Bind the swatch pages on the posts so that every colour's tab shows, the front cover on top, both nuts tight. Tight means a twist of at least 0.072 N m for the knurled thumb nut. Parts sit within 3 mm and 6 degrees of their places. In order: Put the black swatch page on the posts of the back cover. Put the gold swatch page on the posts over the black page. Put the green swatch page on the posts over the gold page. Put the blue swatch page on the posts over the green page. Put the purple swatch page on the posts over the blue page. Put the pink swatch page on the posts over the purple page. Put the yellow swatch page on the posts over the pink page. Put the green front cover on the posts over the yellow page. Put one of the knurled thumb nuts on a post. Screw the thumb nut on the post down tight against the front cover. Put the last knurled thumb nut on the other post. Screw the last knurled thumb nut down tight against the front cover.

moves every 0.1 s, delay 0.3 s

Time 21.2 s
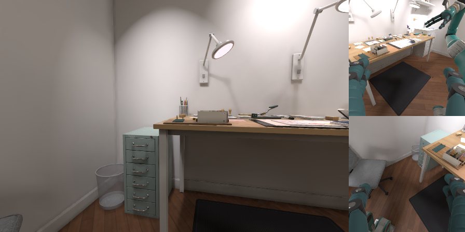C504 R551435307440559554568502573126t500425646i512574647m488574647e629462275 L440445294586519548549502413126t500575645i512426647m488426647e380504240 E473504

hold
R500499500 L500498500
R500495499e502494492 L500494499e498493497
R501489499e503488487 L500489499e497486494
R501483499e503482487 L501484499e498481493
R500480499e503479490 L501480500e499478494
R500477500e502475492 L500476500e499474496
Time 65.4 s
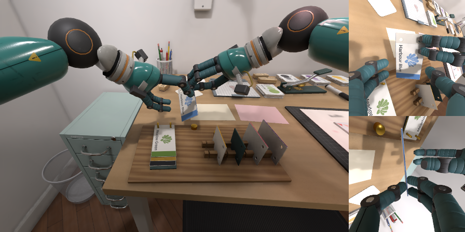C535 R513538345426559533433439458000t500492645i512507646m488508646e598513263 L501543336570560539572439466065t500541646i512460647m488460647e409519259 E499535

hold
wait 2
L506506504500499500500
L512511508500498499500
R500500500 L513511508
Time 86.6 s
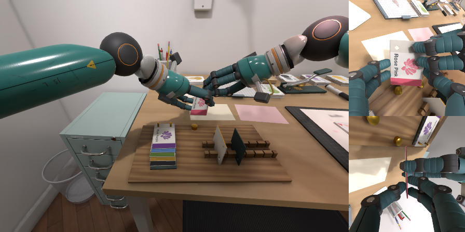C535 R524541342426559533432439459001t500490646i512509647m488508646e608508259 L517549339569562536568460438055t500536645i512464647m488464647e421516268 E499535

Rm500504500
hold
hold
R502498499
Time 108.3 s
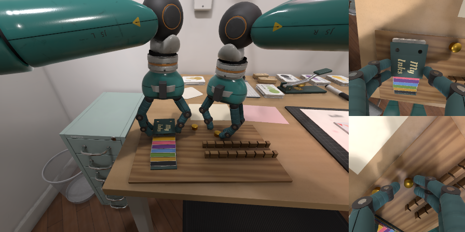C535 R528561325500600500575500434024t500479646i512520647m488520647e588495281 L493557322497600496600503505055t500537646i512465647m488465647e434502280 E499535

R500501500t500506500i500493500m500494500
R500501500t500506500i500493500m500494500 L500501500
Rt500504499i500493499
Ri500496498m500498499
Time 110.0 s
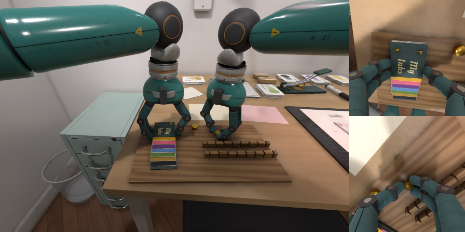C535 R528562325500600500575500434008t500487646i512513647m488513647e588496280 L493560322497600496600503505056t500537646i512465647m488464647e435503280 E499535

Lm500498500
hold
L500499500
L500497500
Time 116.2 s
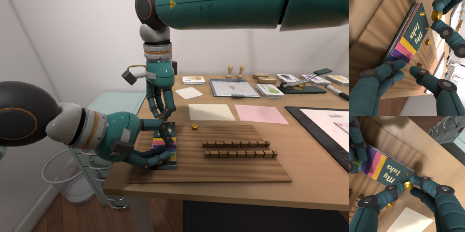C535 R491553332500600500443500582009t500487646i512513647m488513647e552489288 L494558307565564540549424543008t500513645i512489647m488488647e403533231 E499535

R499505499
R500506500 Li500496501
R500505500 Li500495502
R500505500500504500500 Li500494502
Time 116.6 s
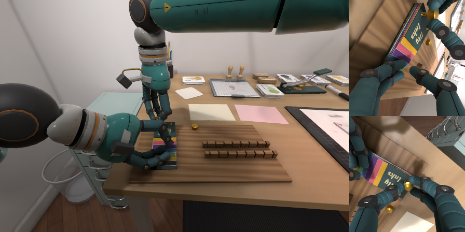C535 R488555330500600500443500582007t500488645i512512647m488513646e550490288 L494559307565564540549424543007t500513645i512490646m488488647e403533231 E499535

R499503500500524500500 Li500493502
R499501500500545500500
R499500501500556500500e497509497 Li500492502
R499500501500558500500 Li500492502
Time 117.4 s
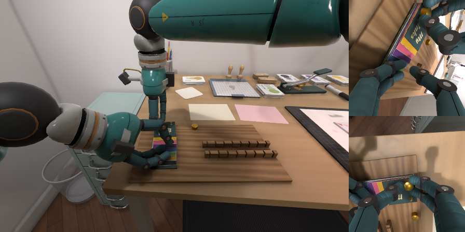C535 R488557330500600500517500599007t500488645i512512647m488512646e549494286 L494558307565564540549424543007t500513645i512491646m488488647e403533231 E499535

R500500502500558500500 Li500490502
R500500502500558500500
R500500502500557500500
R500500502501558500500e495508494 Li500490503
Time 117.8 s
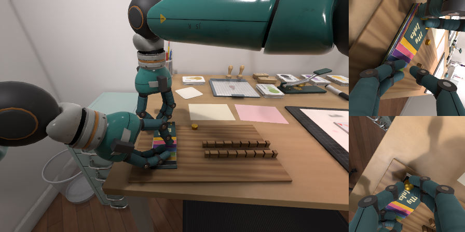C535 R487557330500600500586500551007t500488645i512512647m488512646e547497285 L494558307565564541549424542007t500513645i512490646m488488647e403533231 E499535

R501500502501558500500 Li500489503
R501500501500558500500
R501500501500558500500
R501500501500558500500e494509494
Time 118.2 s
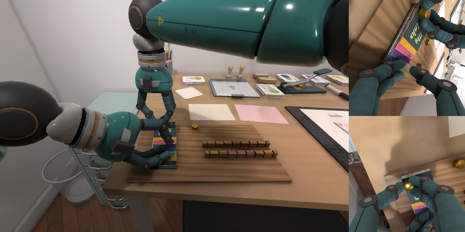C535 R487557331500600500594500467007t500488645i512512647m488512647e545500283 L494558307565564541549424542008t500513645i512489646m488488647e403533231 E499535

R501500501500558500500
R501500500500558500500e497505497
R501500500501557500500
R501500500500556500500e501501500
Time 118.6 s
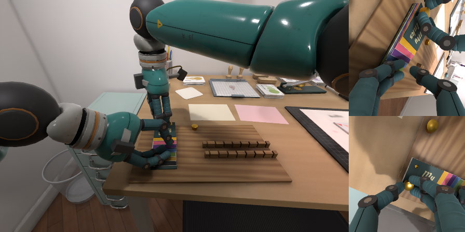C535 R488557331500600500536500407007t500488645i512512647m488512647e543503280 L494558307565564541549424542008t500513645i512489647m488488647e403533231 E499535

R501500500500555500500
R501500499500555500500e501500500 Li500489502
R500500499500555500500
R500500499500555500500e500500500
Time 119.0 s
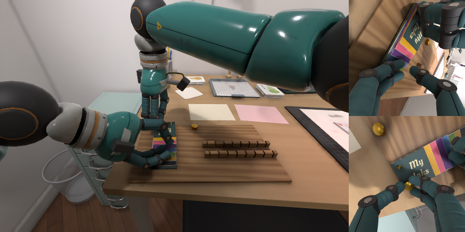C535 R488557331500600500454500411007t500488645i512512647m488512647e543505279 L494558307565564541549424542008t500513645i512489647m488488647e403533231 E499535

R500500499500556500500
R500500499500557500500
R499500500500541500500
R500500500500518500500
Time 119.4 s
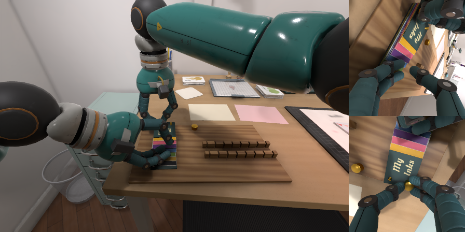C535 R489558330500600500403500474007t500488645i512512647m488512647e543505279 L494558307565564541549424542008t500513645i512488647m488488647e403533231 E499535

hold
Ri500492497m500491496
Rt500510496i500493498m500492497
R500499501t500504498i500497499m500496499
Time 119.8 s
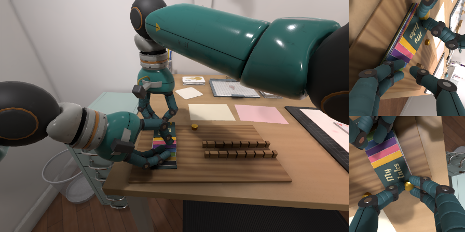C535 R489557330500600500405500532007t500488645i512512647m488512647e541507277 L494558307565564541549424542008t500513645i512488646m488488647e403533231 E499535

R499499501500499500500t500499500i500501500m500501500 L500502499
R499499501500482500500t500498500i500501500m500502500e507493507 Li500489503
R500499501500459500500t500498500i500503500m500503500 Li500490503
R501500501500445500500t500497500i500504500m500504500
R500500501500441500500t500495500i500505499m500506500
R499501501499441500500m500504500 Li500492502
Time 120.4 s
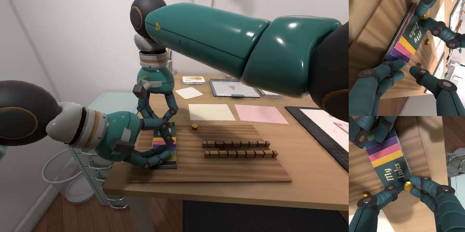C535 R488557330500600500402500521010t500486646i512513647m488513647e542506279 L494558307565564541549424542009t500513645i512487647m488488647e403533231 E499535

R499500502499441500500i500502500m500502500 Li500493502
R499500501500441500500
R499500501500441500500e502493503 Li500493502
R498500500500441500500 Li500494501
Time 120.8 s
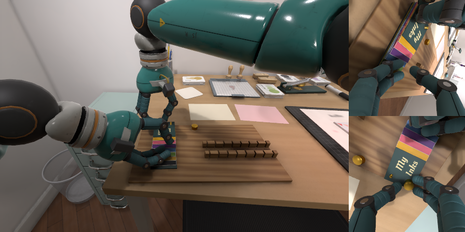C535 R488557331500600500419500441020t500482646i512518647m488519647e545501282 L494558307565564541549424542009t500513645i512486647m488488647e403533231 E499535

R498500500500441500500
R499501500499440500500
R499501500499441500500
R498500500500441500500 Li500494502
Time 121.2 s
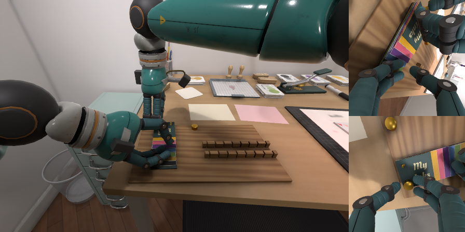C535 R488557331500600500494500400021t500480646i512519647m488519647e546498284 L494558307565564541549424542009t500513645i512487647m488488647e403533231 E499535

R499500499500441500500e502496502
R499499499500441500500
R500500498500441500500 Li500494501
R500500499499441500500 Li500494501
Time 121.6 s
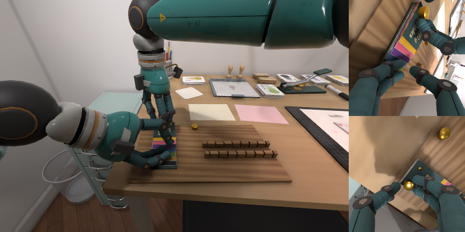C535 R487557331500600500581500441021t500480646i512519647m488519647e547493286 L494558307565564541549424543009t500513645i512487647m488488647e403533231 E499535

R500501499499441500500t500503500i500497500m500498500
R501501499500441500500t500506500i500494500m500495500
R501501498500441500500m500495500
R501501499500440500500t500506500i500494500m500495500e502498501
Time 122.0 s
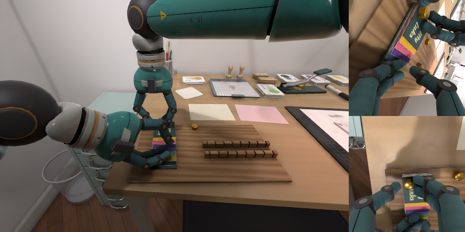C535 R487557330500600500599500514021t500480646i512519647m488519647e548491287 L494558307565565540549424543008t500513645i512488647m488488647e403533231 E499535

R501500500499442500500t500506500i500498500m500494500
R501501500499477500500t500502499i500498499m500499499 Li500495501
R500500500500524500500t500505498i500495498m500497499
R499501501500552500500t500508496i500492497m500495498
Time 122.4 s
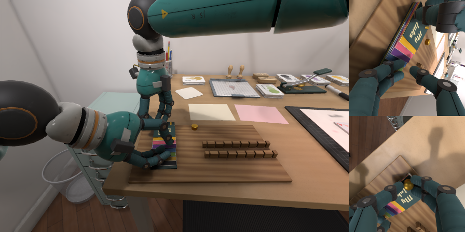C535 R487557330500600501552499586011t500486646i512514647m488514647e549489288 L494558307565564541549424543009t500513645i512488647m488488647e403533231 E499535

R499500501500559500500m500494498
R499500501500560500500t500509496i500492497m500493497 Li500494502
R499500502501560500500t500510496e498509497
R499500502501559500500t500510495i500491496m500493497
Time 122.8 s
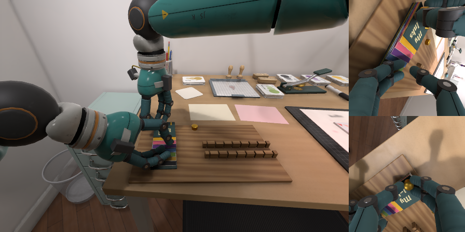C535 R487557330500600500563500577009t500487646i512513647m488513647e549489288 L494558307565565540549424543008t500513645i512488646m488488647e403533231 E499535

R500500501500560500500
R500499502500560500500
R501500502500561500500i500492497
R501500501500560500500
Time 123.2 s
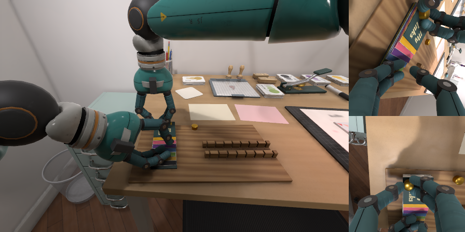C535 R487557330500600500600500500007t500488645i512512647m488512646e548492287 L494558306565565540549424543008t500513645i512488647m488488647e403533231 E499535

R501500501500559500500e498509495
R501499501500560500500
R502500500500560500500
R501500500501559499500
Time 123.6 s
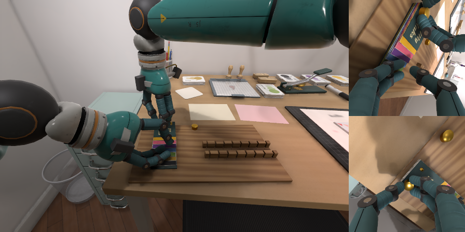C535 R487557331500600500562500421007t500488645i512512647m488512646e547494286 L494558307565564540549424543008t500513645i512488647m488488647e403533231 E499535

R501500500500560499500
R501499499500561500500
R501499499500560500500e497511493 Li500495502
R501500499500560500500
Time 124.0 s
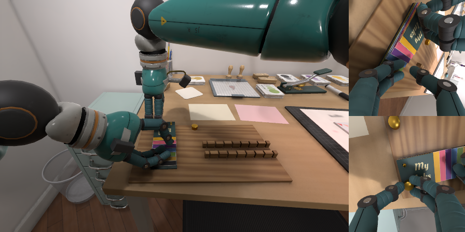C535 R488557331500600500478500402007t500488645i512512647m488512646e546498284 L494558307565565540549424543008t500513645i512488647m488488647e403533231 E499535

R500500499500560500500t500509496m500494498
R500499499501559500500t500504499i500497499m500497499
R500499499501559500500t500499500i500501500m500501500
R500500499500542500500t500498500i500502500m500502500
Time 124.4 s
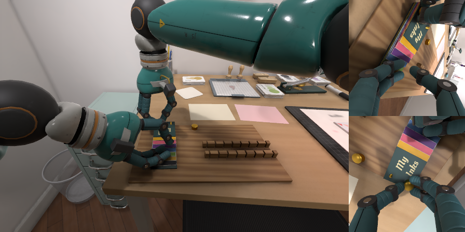C535 R489557331500600500410500457007t500488645i512512647m488512646e545502281 L494558306565565540549424543008t500513645i512488647m488488647e403533231 E499535

R500500499500519500500t500497500i500503500m500503500
R500500500t500497500i500504500m500504500 Li500495501
Rt500497500i500504500m500504500
hold
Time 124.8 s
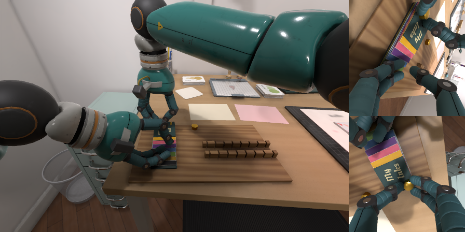C535 R488557330500600500406500534011t500486646i512514647m488514646e543505279 L494558307565565540549424543008t500513645i512488647m488488647e403533231 E499535

R500500500500499500500t500498500m500501500
R500500501500482500500t500498500 Li500494501
R500499501500458500500e503494504
R501499501500444500500
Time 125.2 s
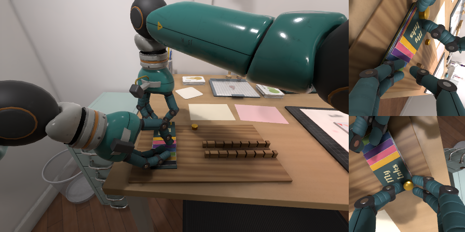C535 R488557330500600500407500538018t500483646i512518647m488518646e543506279 L494558307565565540549424543008t500513645i512488647m488488647e403533231 E499535

R500500501500440500500 Li500494501
R500501502499440499500
R499500502499440499500
R499500501500440500500e502493505
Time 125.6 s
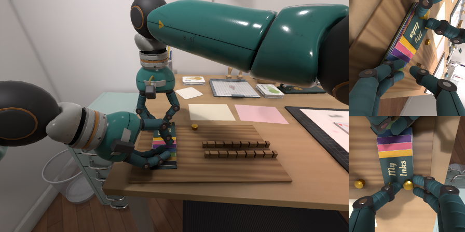C535 R488557330500600500401500487020t500481646i512518647m488518646e545504280 L494558307565564541549424543008t500513645i512488647m488488647e403533231 E499535

R499500501500440501500
R498500500500441500500
R498500500500440500500
R498500500499440500500
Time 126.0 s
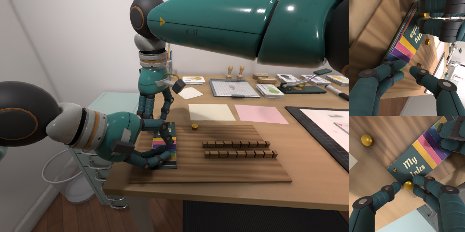C535 R488557331500600500449500414020t500481646i512518647m488518646e546499283 L494558307565564540549424543008t500513645i512488646m488488647e403533231 E499535

R499500500499439500500
R499500499500440500500e502496503
R499501499500440500500 Li500494502
R499500499500441500500 Li500493502
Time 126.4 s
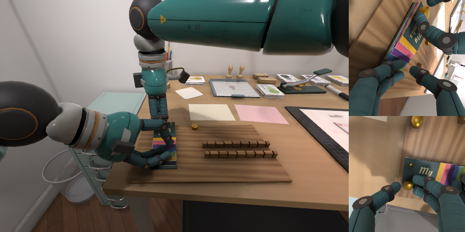C535 R487557331500600500535500406020t500481646i512518647m488518646e547495285 L494558307565564540549424543008t500513645i512488646m488488647e403533231 E499535

R500499500500440500500
R501500498500440500500
R500500498500440500500
R500500499499440500500e501497501
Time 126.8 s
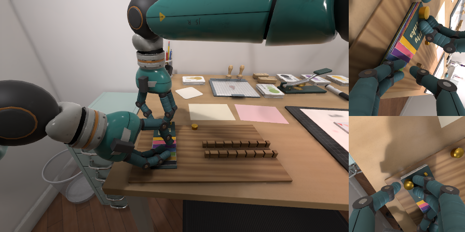C535 R487557330500600500598500479020t500481646i512518647m488518646e548492287 L494558307565564540549424543008t500513645i512488646m488488647e403533231 E499535

R501500500499441500500t500502500i500498500m500499500
R501501499499441500500t500505500i500494500m500495500 Li500493502
R502501499500440500500t500505500
R501501499500439500500t500505500i500494500m500495500
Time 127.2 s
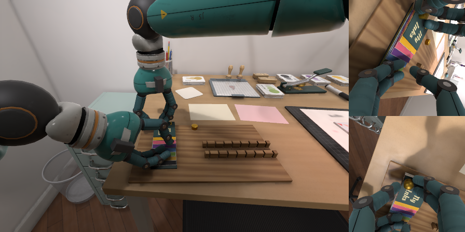C535 R487557330500600500577500563020t500481646i512518647m488518646e549490288 L494558307565564540549424543008t500513645i512488646m488488647e403533231 E499535

R501501500500442500500t500505500i500499499m500495500
R501500500499476500500t500505500m500500501 Li500494502
R499500500499523500500t500502499i500496498m500499499
R498500500500552500500t500505497i500492498m500496498e498507497
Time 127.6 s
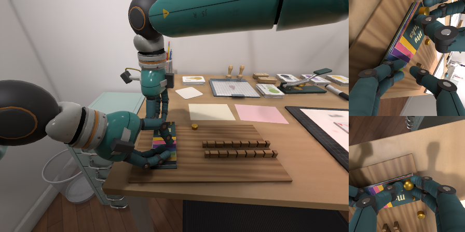C535 R488557329500600500499500600011t500486646i512514648m488514647e550487289 L494558307565564540549424543008t500513645i512488647m488488647e403533231 E499535

R498500501501560500500t500509495i500489497m500491496 Li500494502
R499500501501559500500t500510495m500491496
R499500501500559500500
R499500501500560500500m500492497
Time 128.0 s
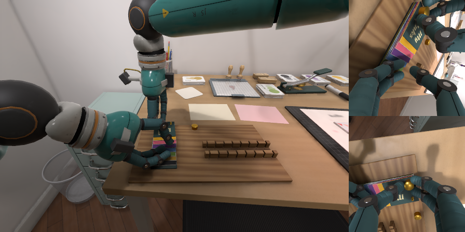C535 R488557330500600500524500597009t500487646i512514647m488514647e549488289 L494558307565564540549424543008t500513645i512488647m488488647e403533231 E499535

R499500502500561500500
R500499502501560500500e498508496
R500499501501560500500
R500500501500560500500
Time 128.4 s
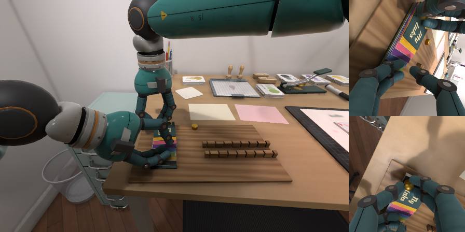C535 R487557330500600500590500543007t500488645i512512647m488512646e548490288 L494558307565564540549424543008t500513645i512488647m488488647e403533231 E499535

R500500502500560500500
R501500501500560500500 Li500495501
R502500501500561500500
R501499501500560500500e498509496
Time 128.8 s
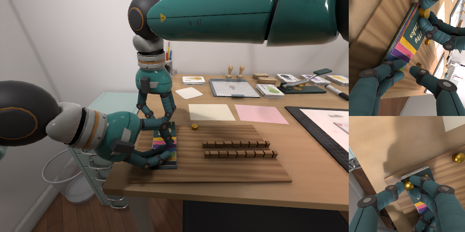C535 R487558331500600500590500456007t500488645i512512647m488512646e547493286 L494558307565564541549424543009t500513645i512488647m488488647e403533231 E499535

R501500500500560500500
R501500500500560500500
R501499500500560500500
R501499499500560499500
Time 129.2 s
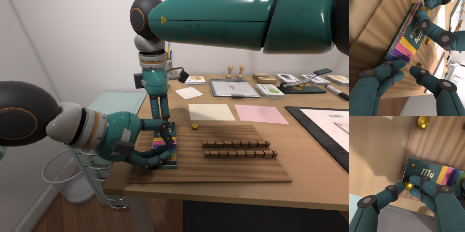C535 R488558331500600500511500401007t500488645i512512647m488512646e547497284 L494558306565564540549424543008t500513645i512488647m488488647e403533231 E499535

R501500499500560499500e496510493
R501500499500559500500
R501500499501560500500t500509496i500493497m500494497
R500499498501560500500t500504499i500497499m500497499
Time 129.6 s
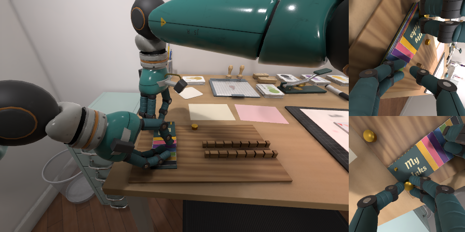C535 R488557331500600500437500422007t500488645i512512647m488512646e546499283 L494558307565565540549424543008t500513645i512488647m488488647e403533231 E499535

R499499498500559500500t500499500i500501500m500501500
R500500499500543500500t500498500i500502500m500502500
R500500500500518500500t500497500i500503500m500503500
Rt500496500i500504500m500503500
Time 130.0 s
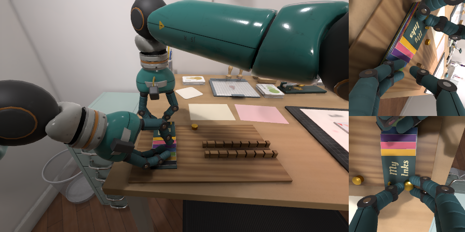C535 R489557330500600500400500500008t500487645i512512647m488512646e544504280 L494558306565565540549424543008t500513645i512488647m488488647e403533231 E499535

Rt500496500i500506500m500504500
Ri500504500m500503500 Li500494501
Rt500498500
R500500500500482500500
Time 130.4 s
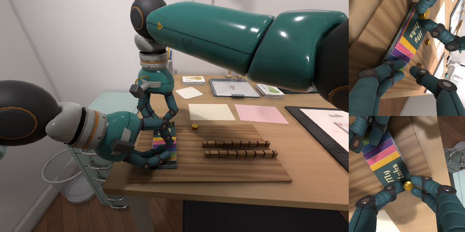C535 R488557330500600500407500537015t500483645i512516647m488516646e543505279 L494558307565564540549424543008t500513645i512488647m488488647e403533231 E499535

R500499501500458500500i500500499e503495503
R500499501500444500500
R500500501500440500500
R500501502500440500500 Li500494502
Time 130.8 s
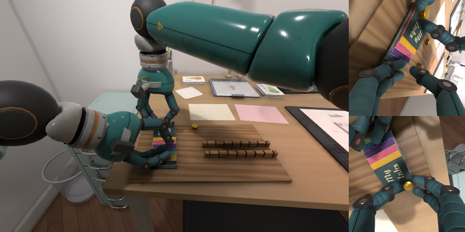C535 R488557330500600500404500527020t500481645i512519647m488518646e544505279 L494558307565564540549424543008t500513645i512489646m488488647e403533231 E499535

R499500502499440500500
R499500501499440499500
R498500501500441500500
R498500500500441500500e502495503
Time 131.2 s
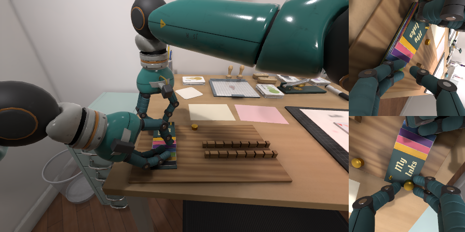C535 R488557331500600501417500445021t500481645i512519646m488518646e546501282 L494558307565564540549424543008t500513645i512488646m488488647e403533231 E499535

R499500500500440500500
R499500500499440500500
R499500500500440500500
R498500499500440500500
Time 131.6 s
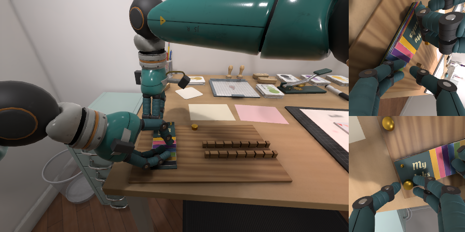C535 R488557331500600500491500400021t500481645i512519646m488518646e547497284 L494558307565564540549424543008t500513645i512488647m488488647e403533231 E499535

R499500498500440500500
R499499499499440500500e502495502
R500501499499440500500
R500501499500440500500
